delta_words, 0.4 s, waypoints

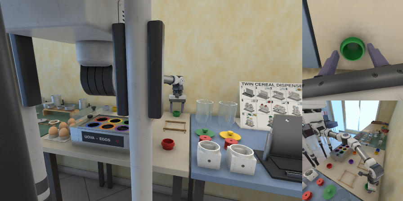R 189 334 1068, 0 100 0, -100 0 -4, 68. Base. Camera 370, 0 23 97, 100 -1 0

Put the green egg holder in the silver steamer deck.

R right 0 close 21 B500500500
